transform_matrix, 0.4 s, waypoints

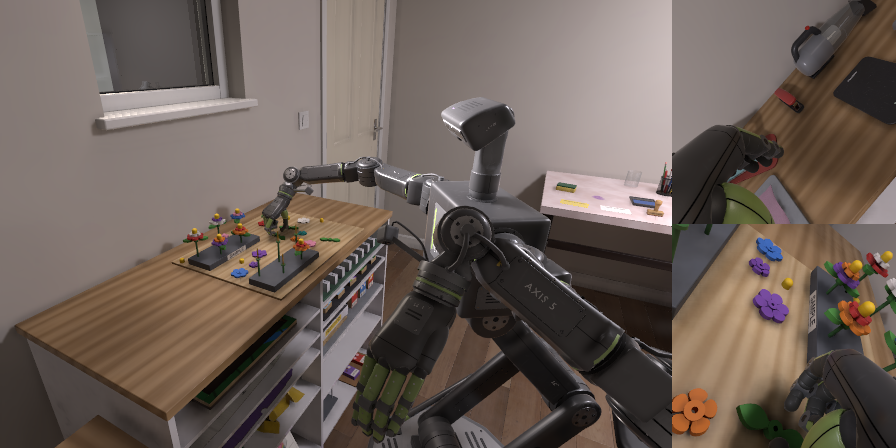R 527 -521 21, 0 0 -100, 73 68 0, 13, tips 17 27 107, 18 67 108, 7 43 74, -10 41 66, -22 39 59. L 336 454 236, 0 0 -100, -77 -64 0, 96, tips 15 12 123, 21 -106 124, 4 -106 125, -13 -107 122, -28 -104 102. Base. Camera 449 826 637, -10 -91 -40, -99 10 1
right matrix: -0.680 0.733 -0.001 0.527 0.733 0.680 0.000 -0.521 0.000 -0.001 -1.000 0.021; gripper: 0.013; thumb: 0.017 0.027 0.107; index: 0.018 0.067 0.108; middle: 0.007 0.043 0.074; ring: -0.010 0.041 0.066; little: -0.022 0.039 0.059
left matrix: 0.640 -0.768 0.001 0.336 -0.768 -0.640 0.003 0.454 -0.002 -0.002 -1.000 0.236; gripper: 0.096; thumb: 0.015 0.012 0.123; index: 0.021 -0.106 0.124; middle: 0.004 -0.106 0.125; ring: -0.013 -0.107 0.122; little: -0.028 -0.104 0.102
base: 0.000 0.000 0.000

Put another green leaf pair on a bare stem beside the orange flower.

right matrix: -0.680 0.733 0.000 0.526 0.733 0.680 0.000 -0.521 0.000 0.000 -1.000 0.002; index: 0.017 0.067 0.108; ring: -0.010 0.041 0.065; little: -0.021 0.039 0.059
left matrix: 0.640 -0.768 0.000 0.336 -0.768 -0.640 0.002 0.454 -0.001 -0.002 -1.000 0.236
